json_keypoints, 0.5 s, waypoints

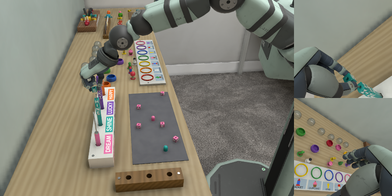R 546 -265 331, 0 0 -100, 97 -26 0, 81, tips 13 -10 103, 18 89 104, 3 90 105, -11 90 102. L 685 300 190, 6 -13 -99, -91 -41 0, 4, tips 13 -27 105, 13 -49 106, 6 -37 55, -8 -36 48. Base. Camera 361 940 600, 19 -82 -54, -98 -22 -1
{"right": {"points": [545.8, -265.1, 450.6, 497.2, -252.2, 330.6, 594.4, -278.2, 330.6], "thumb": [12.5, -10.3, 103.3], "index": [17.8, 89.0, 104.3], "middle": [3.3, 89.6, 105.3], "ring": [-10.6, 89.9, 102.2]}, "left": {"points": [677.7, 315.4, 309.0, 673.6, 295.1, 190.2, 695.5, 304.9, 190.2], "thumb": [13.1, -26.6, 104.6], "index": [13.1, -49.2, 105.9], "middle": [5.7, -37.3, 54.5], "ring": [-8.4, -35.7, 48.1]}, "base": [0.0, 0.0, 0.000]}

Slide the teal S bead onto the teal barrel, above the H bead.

{"right": {"points": [545.7, -265.0, 450.7, 497.1, -252.3, 330.7, 594.3, -278.3, 330.7]}, "left": {"points": [673.7, 316.3, 295.6, 671.4, 296.8, 176.8, 689.6, 305.1, 176.8], "thumb": [13.4, -36.2, 101.9], "index": [14.9, -40.5, 103.0], "middle": [5.7, -37.2, 54.3], "ring": [-8.4, -35.7, 48.0]}, "base": [0.1, -0.1, 0.000]}
